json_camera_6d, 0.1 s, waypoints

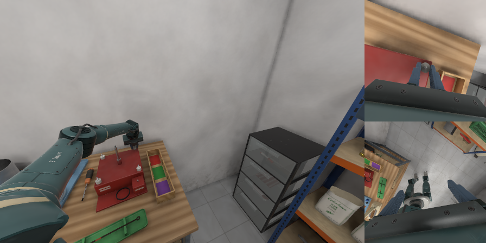R 318 -2 148, 0 91 42, 91 18 -38, 110. L -319 167 814, -19 68 71, 89 -19 42, 22. Base. Head 25 25. Camera 1448, 0 -91 -42
{"right": {"position": [0.318, -0.002, 0.148], "rotation": [0.421, -0.384, 0.822, 0.907, 0.178, -0.381], "gripper": 0.110}, "left": {"position": [-0.319, 0.167, 0.814], "rotation": [-0.422, -0.711, 0.562, 0.886, -0.191, 0.423], "gripper": 0.022}, "base": [0.000, 0.000, 0.000], "head": [0.435, 0.438]}

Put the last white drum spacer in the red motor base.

{"right": {"position": [0.318, -0.002, 0.148], "rotation": [0.421, -0.384, 0.822, 0.907, 0.178, -0.381], "gripper": 0.110}, "left": {"position": [-0.319, 0.176, 0.817], "rotation": [-0.423, -0.712, 0.561, 0.885, -0.192, 0.423], "gripper": 0.036}, "base": [0.000, 0.000, 0.000], "head": [0.433, 0.438]}
